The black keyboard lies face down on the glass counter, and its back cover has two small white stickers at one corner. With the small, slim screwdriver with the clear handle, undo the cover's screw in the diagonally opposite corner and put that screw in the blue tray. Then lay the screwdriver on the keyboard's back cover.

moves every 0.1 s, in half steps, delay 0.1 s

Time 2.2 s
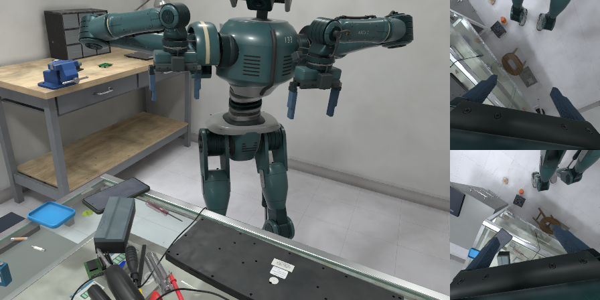C526 R464579489500600500595500530110e401543525 L557583474500600501596500530110e620529515

hold
R500506500e500506500 L500506500
R500520500e500520500 L500520500e500520500
R500536500e500534500 L500536500e500536500
R500546500e499540504 L500546500e500544500
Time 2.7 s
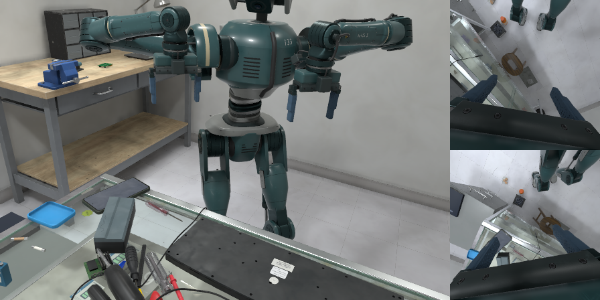C526 R464582489500600500595500530110e401545525 L557586474500600500596500529110e620531515

R500552500e499542504 L500550500e500548500
R500548500e499546503 L500548500e500548500
R500538500e501550496 L500538500e500542500
R500520500e501534496 L500522500e497526499
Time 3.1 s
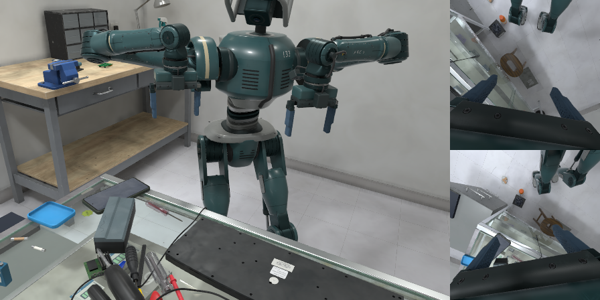C526 R464593489500600500595500530110e401554526 L557597474500600501596500530110e620541515

Re499512498
hold
L500500500
hold
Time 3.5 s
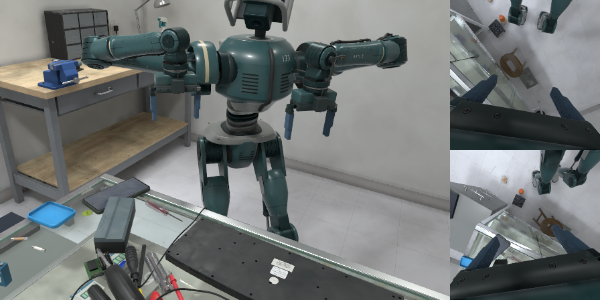C526 R464594489500600500595500530110e401558525 L557598474500600500596500529110e620544515

R500502500500500500460 L500500500500500500460
R500500500500512500460e501482510 L496500499499500503460
R500500500500530500460e505462520 L489500498498498505460
R500500500500552500460 L478502493495498510460
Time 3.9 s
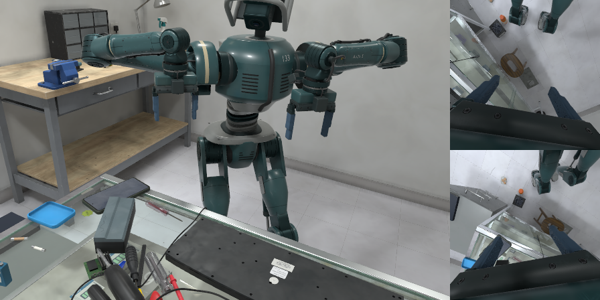C526 R464594489500600500597500524091e401557526 L556598474499600500596501530097e620544515

R500500500500574500460 L466502488491496516460
R500500500500586500464e508456523 L454502482486494522460
R500500500500588500500 L444502479484492527466
R500500500500590500500 L438502479483492531500
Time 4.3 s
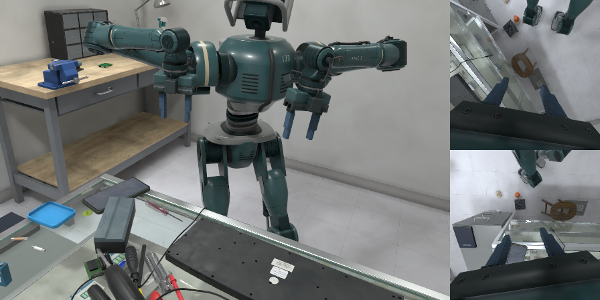C526 R464594489500600500595500470055e403548531 L549598471487599492593515532061e621546514

R500502500500590500500 L435502478481492532500
R500500500500590500500 L435500476481492532500
R501500502500590500500 L435498476482492534500e498516494
R500500500500578500500 L435498476482492534500e498518494
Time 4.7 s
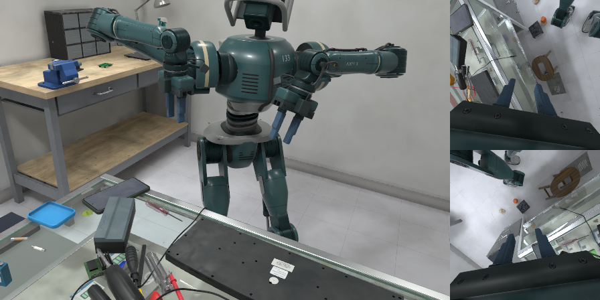C526 R464594489500600500557500418042e405539535 L535599466466591478585540534040e621551513

R500500500500560500500 L435498476481492532500
R500502494500540500500 L435498476481492532500
R499506485499522498500 L436498475479492532500
R496512470500516500500 L438498475479492532500
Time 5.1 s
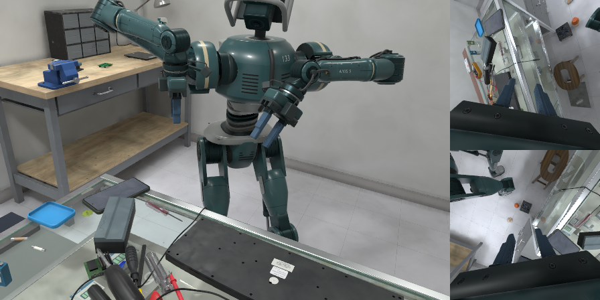C526 R464594488500600500520500402042e408532538 L521598461447577464571563532040e619555511

R493520454500520500500 L439496477481492532500
R490526436500528500500 L439496477482492534500
R490530423500534500500 L437496477482492534500
R490534417500538500500 L439496477481492532500
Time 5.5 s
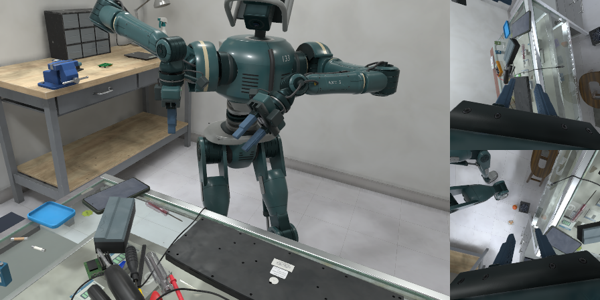C526 R463599477500600501503501400042e410531531 L508597456434557451552582525040e616563508

R489536413498540501500 L440494479481490532500e466586488
R486534412498540501500 L442496478481490532500e459596493
R486534412498540501500 L443494475479490532500e451606500
R489534413497540499500 L443496477479492532500
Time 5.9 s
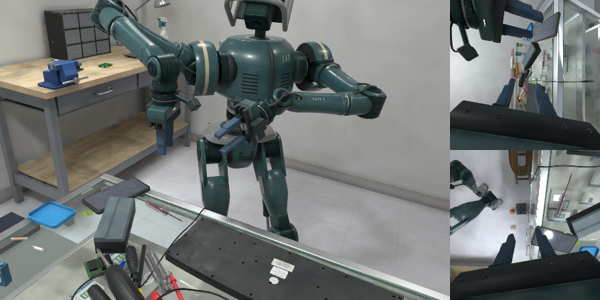C526 R460606459500600501474501403042e416530517 L495596451427533441530594516040e608580505

R489534413498538501500 L446494478481492532500
R490530421498536501500 L451496481483492529500
R491526431498530501500 L458496483485492524500
R492520448499522498500 L468498488489494517500
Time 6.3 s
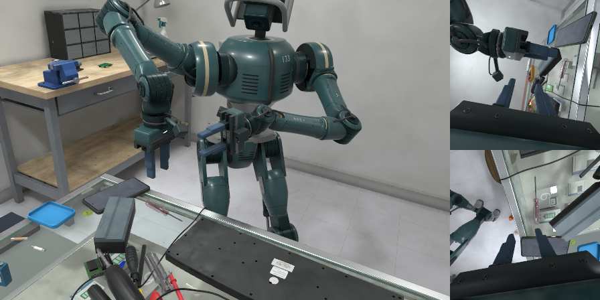C526 R458613442500600501449500414042e424530503 L483595447425509434508600505040e595602508

R496514465499516498500 L480498492493496511500
R498506482498510501500 L490500495496498508500
R499502492
R499500498
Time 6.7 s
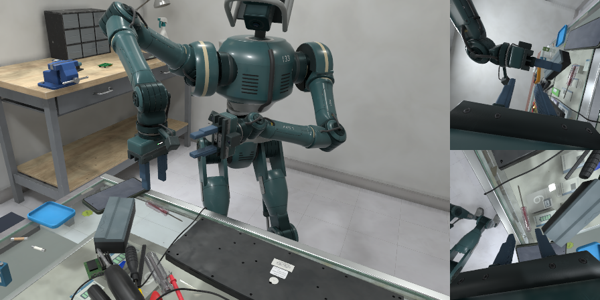C526 R457616435500600500440500420042e428532497 L479595445427500432500600500040e587612513

hold
hold
R500502500500500500490
R500508500
R497518499
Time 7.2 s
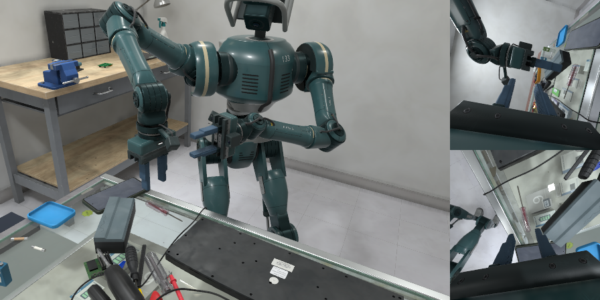C526 R457616435500600500440500420038e428532497 L479595446427500432500600500040e586612513

R494534500
R491548499
R494554500
R496552499
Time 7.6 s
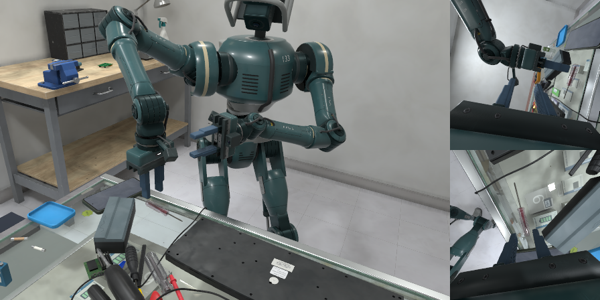C526 R456624435499600500440500420032e428534495 L479595445427500432500600500040e586612513

R498540501499500498500
R500526500
R500512500
hold
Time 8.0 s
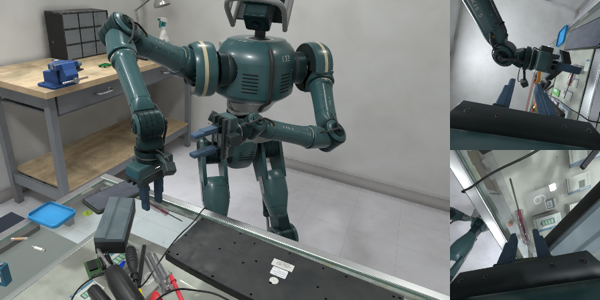C526 R455632435500600500440500420032e428538493 L479595445427500432500600500040e586612513

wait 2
R500502500
R502504499
R500506500
R500506500
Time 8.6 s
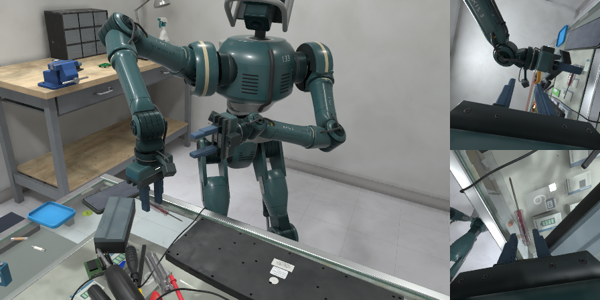C526 R455632435500600500440500420032e428538492 L479595445427500432500600500040e586612513

R500508500
R500508500
R500500500
hold
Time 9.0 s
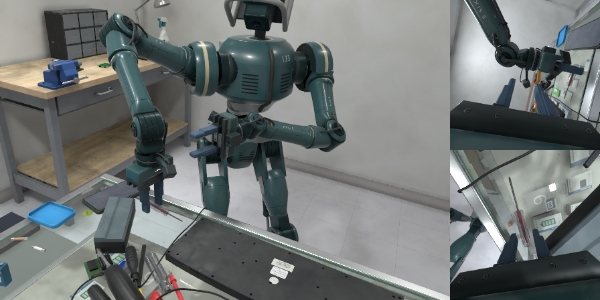C526 R455633435500600500440500420032e428539492 L479595446427500432500600500040e586612513

hold
hold
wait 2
R501498497
R501496497500500500468
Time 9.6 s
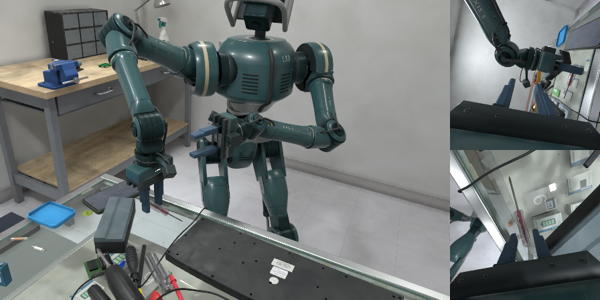C526 R455633435500600500440500420032e428539492 L479595445427500432500600500040e586612513

hold
R502498499
hold
R500500500
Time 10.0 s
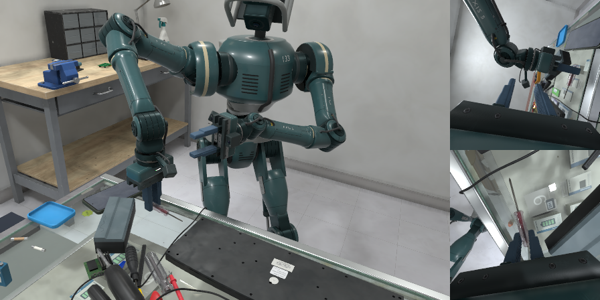C526 R456632434500600500440500420016e428538492 L479595445427500432500600500040e586612513

hold
R500498500
R500490500500502500500
R500478500
R500460500500504500500
R500444500500508500500
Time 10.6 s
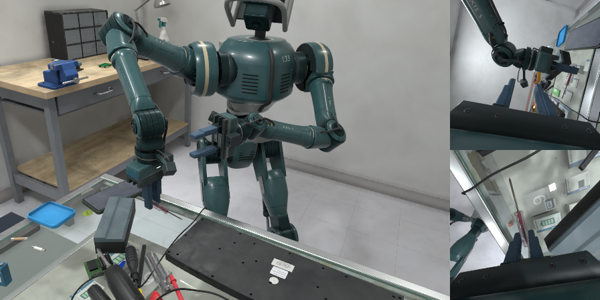C526 R455630434500600500439500420016e428537493 L479595445427500432500600500040e586612513

R505424502501510502500
R511412507501512502500
R520410516501514502500
R529416524502514499500
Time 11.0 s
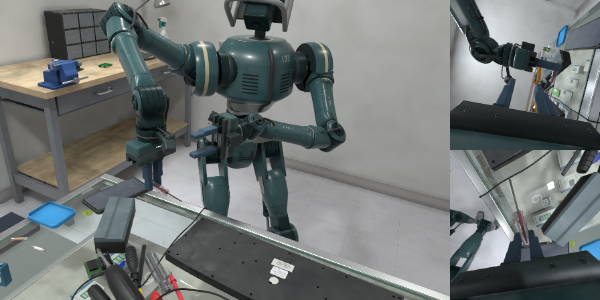C526 R457615435500600500434500425016e428531498 L479595445427500432500600500040e586612513

R533430527502510499500
R529446524500508500500
R523464517500506500500
R515478512500504500500
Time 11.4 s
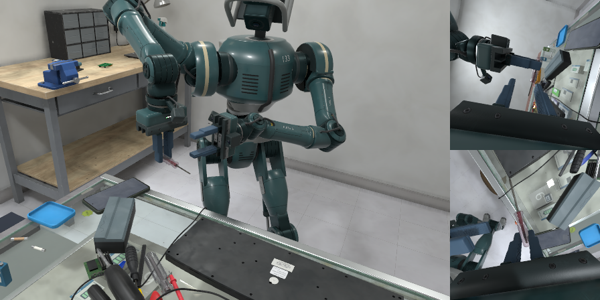C526 R463600440500600500428500431016e429524504 L479595445427500432500600500040e586612513

R506490506
hold
hold
hold
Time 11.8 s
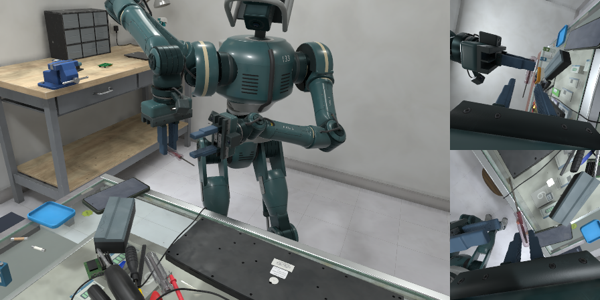C526 R465597442500600500427500432016e430522505 L479595445427500432500600500040e586612513

R509500501500504500500 L501504496500504500500
R519498506500508500500e501504496 L501506491500508500500
R529498511500510500500e500506494 L500512483500510500500
R534498514500514500500e506500492 L495512479500514500500
R538498512500516500500e509498490 L492508475500516500500
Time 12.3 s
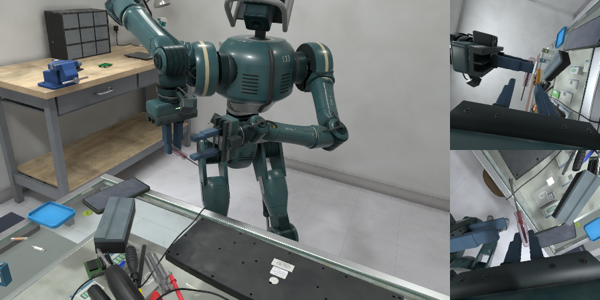C526 R468597443500600500424500435016e430522505 L479596444424500435500600500040e588610511

R540498512500516500500e507502489 L492502475501516502500
R531498510500512500500e506502492 L492500484500512500500
R522498509500508500500 L497498491500508500500
R512498504
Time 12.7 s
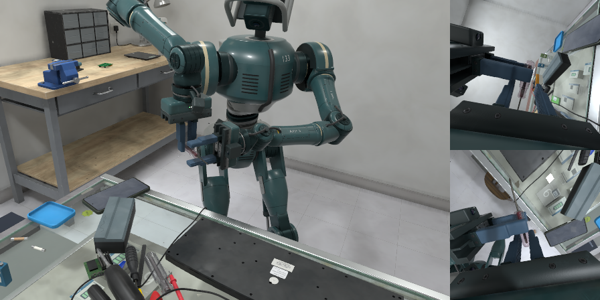C526 R476596446500600500417500444016e432522503 L478597439417500444499600501040e588602508

hold
R500500500
R500500500 L498500501500502500460
hold
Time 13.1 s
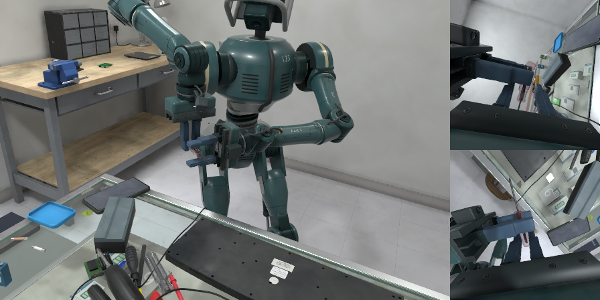C526 R478596446500600500416500445016e433522503 L478597438416500445499600501040e588600507

hold
L500500500
hold
hold
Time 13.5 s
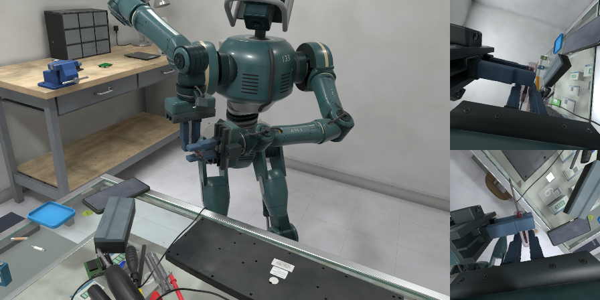C526 R478596446500600500416500445016e433522502 L477597438416499446499600501017e588600507

R500498500500502500520
hold
hold
hold
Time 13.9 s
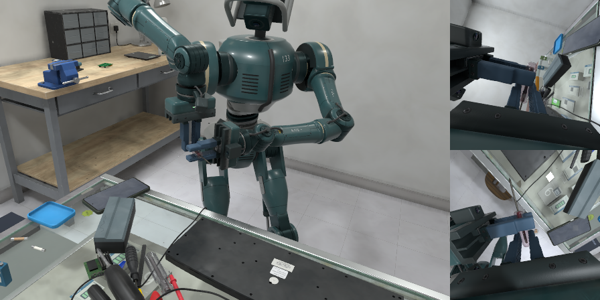C526 R478596446500600500416500446016e433522502 L477597439416499446499600501016e588600507

hold
hold
hold
hold
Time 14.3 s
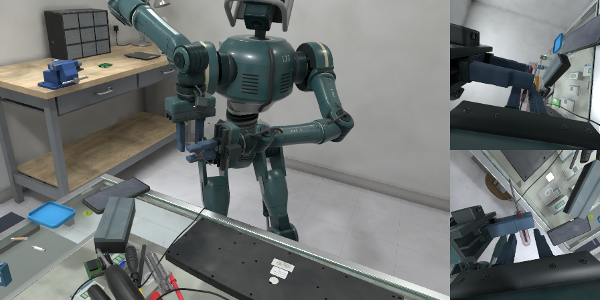C526 R478596446500600500416500446036e433522502 L477597438416500446499600501016e588600507

R500500500 L500500500503500501500
R501494502 L500500500518500511500
R499488503 L500500500538500523500
R500478500e491506503 L500500500560500539500
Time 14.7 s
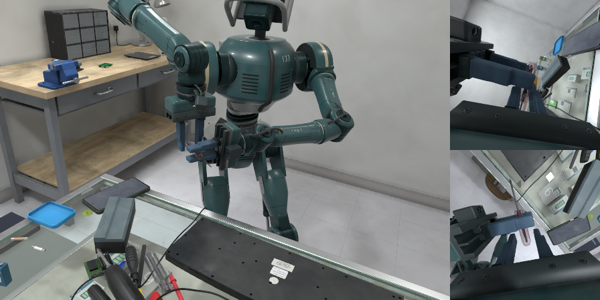C526 R478595447500600500416500446036e433521503 L478597438416500446494599510016e588600507

R501472497e487512500 L500500500579500551500e490532514
R505474490e498506494 L500500500589500556500
R511478482 L499500503592500559500e478546522
R515486476 L501500502590500558500e466558531
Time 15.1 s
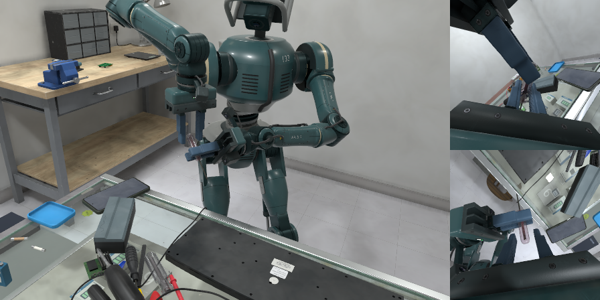C526 R478590445500600500416500446036e431523503 L478597438416500446461569561016e587605509

R517496475e516506480 L500502500585500555500
R514502480e507512478 L500502500569500546500
R508506487e501512485 L500502500551500531500
R504504492 L500500500527500516500
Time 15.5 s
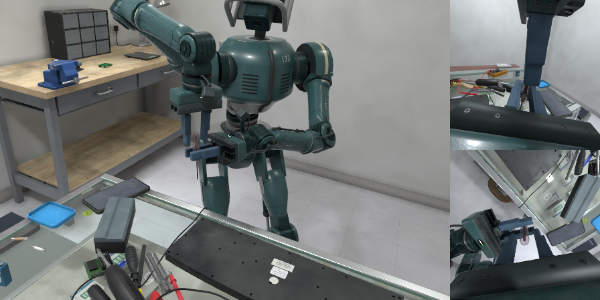C526 R481589441500600501416500446036e435524498 L478597438416500446446508584016e580615515

hold
hold
hold
R502506499 L500500500500500500500
R502510499
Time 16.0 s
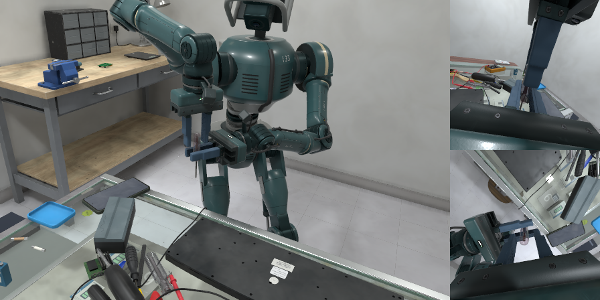C526 R482589440500600500416500446036e435524497 L478597438416500446446500584016e578617516

R502514499 L500500500
R502512499
R502508499
hold
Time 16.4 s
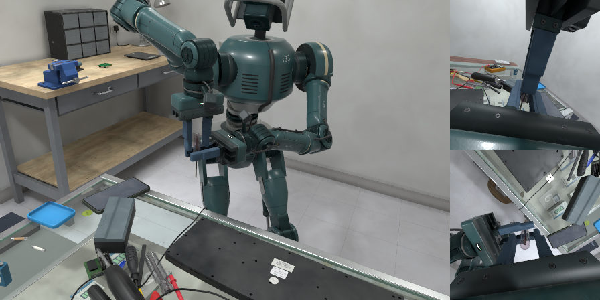C526 R482592440500600500416500446036e436525497 L478597438416500446446499584016e578617516

hold
R500500500500498500464
hold
hold
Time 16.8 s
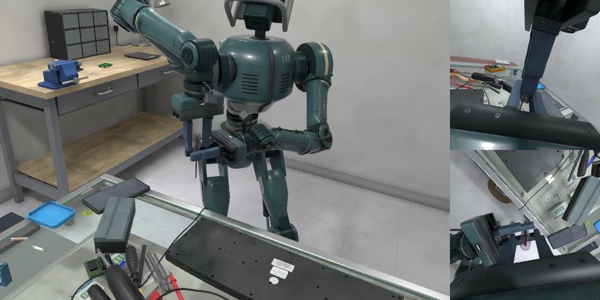C526 R482592440500600500416500445032e436525496 L478597438416500446446499584016e578617516

hold
hold
hold
L500500500500500500539
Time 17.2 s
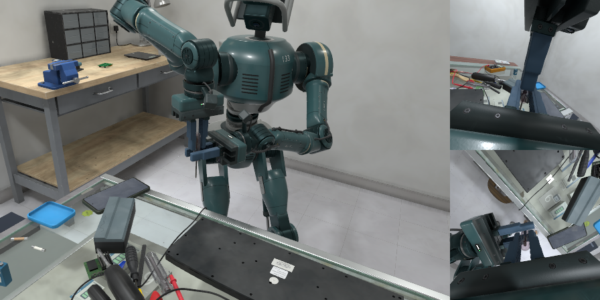C526 R482592440500600500416500445016e436525496 L478597438416500446446499584016e578617516

hold
hold
hold
hold
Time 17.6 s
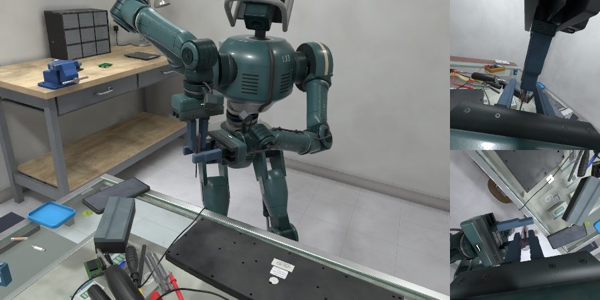C526 R482592440500600500416500445016e436525496 L478597438416500446446499584041e578617516

hold
hold
L508500506
R500500500500504500500 L517500511
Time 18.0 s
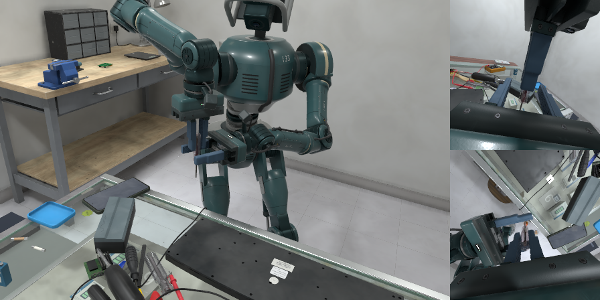C526 R482592440500600500416500445016e436525496 L478597439416500446446499584055e578617516

R500500500500520500500 L534502518e516530522
R500500500500542500500e496502501 L548500524e522540533
R500498500498568501500e496504499 L569500510e541528522
R500500500498586501500 L581500489e563506506
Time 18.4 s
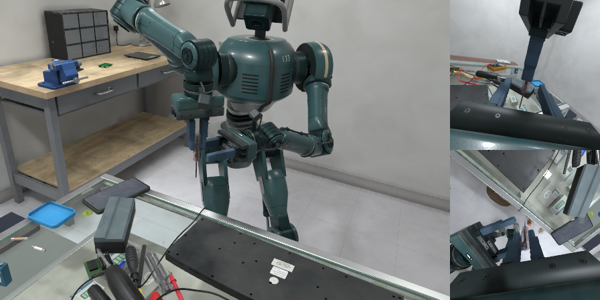C526 R482592440500600500406500465016e435525497 L486597443416500446446499584055e581623521

R502500499500596500500e500498500 L588500472e571488492
R500500500501598502500e500502500 L584498467e567482492
R498500501501598502500e499504498 L573498466
R500500500500598500500e500500500 L560498473
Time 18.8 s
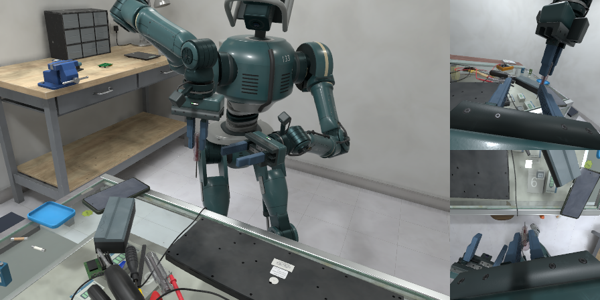C526 R482592440500600500406500534016e435525497 L504597437416500446446499584055e595622521

R502500499500598500500e497502499 L540500482
R500500500500596500500 L526500489
R498500501501578502500e497504499 L513500494
R500498500501556502500
